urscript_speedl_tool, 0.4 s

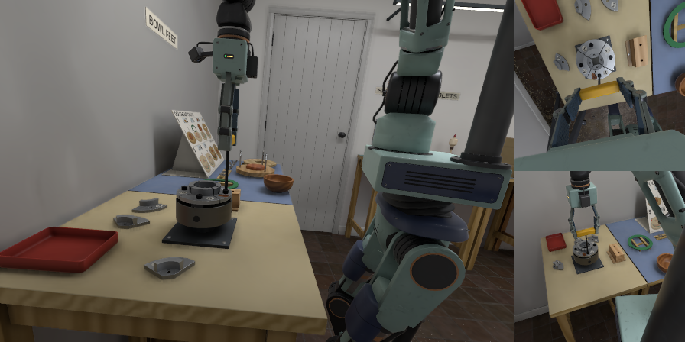R -57 49 498, 0 100 0, 3 0 100, 79. Base. Camera 268, 2 22 97, 100 -8 0

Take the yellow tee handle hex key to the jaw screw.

speedl(in_tool([0.000, 0.000, 0.009, 0.00, 0.01, 0.00]), a=5)
rq_move(127)
set_base([0.000, 0.000, 0.000])
